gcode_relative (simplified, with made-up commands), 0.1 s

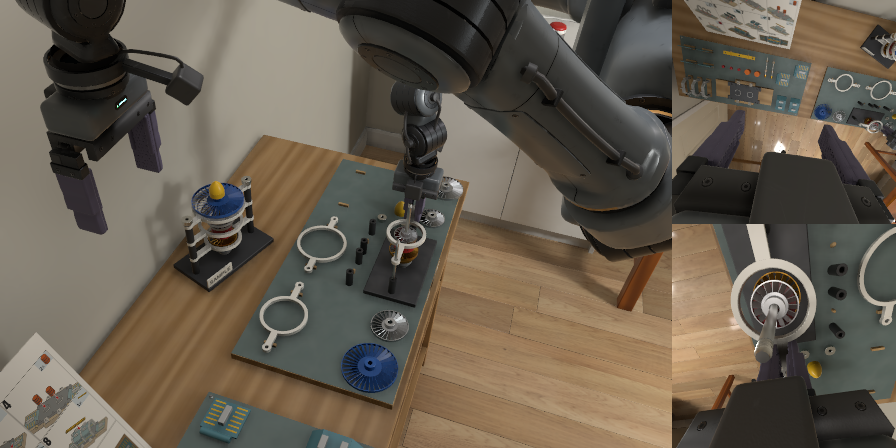R 327 -249 135, 0 -1 -100, 100 0 0, 12. L 541 374 625, 0 0 -100, 0 -100 0, 94. Base. Camera 180 779 1042, 22 -70 -68, -95 -32 3

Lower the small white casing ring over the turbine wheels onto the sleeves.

T1 G91 G1 X-0.4 Y0.4 Z-6.9 A0.0 B0.0 C0.0 S0.0
